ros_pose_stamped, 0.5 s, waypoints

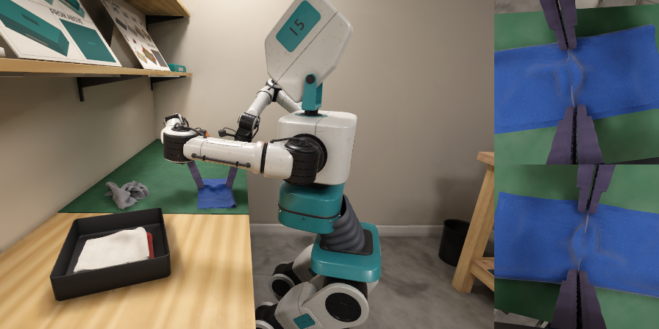R 373 -38 34, 23 14 -96, 50 -87 0, 2. L 472 18 33, -29 -17 -94, -50 87 0, 3. Base. Camera -70 876 443, 35 -88 -31, -92 -38 2
right_pose: {position: {x: 0.3727, y: -0.0380, z: 0.0338}, orientation: {x: -0.958, y: -0.254, z: -0.131, w: 0.037}}
right_gripper: {position: 0.0024}
left_pose: {position: {x: 0.4720, y: 0.0178, z: 0.0329}, orientation: {x: 0.253, y: -0.953, z: 0.044, w: 0.162}}
left_gripper: {position: 0.0034}
base: {forward: 0.0000, left: 0.0000, turn_left: 0.000}

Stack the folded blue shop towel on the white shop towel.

right_pose: {position: {x: 0.3968, y: -0.0520, z: 0.1921}, orientation: {x: -0.916, y: -0.375, z: -0.139, w: 0.039}}
right_gripper: {position: 0.0057}
left_pose: {position: {x: 0.4840, y: 0.0254, z: 0.1908}, orientation: {x: 0.370, y: -0.913, z: 0.078, w: 0.151}}
left_gripper: {position: 0.0000}
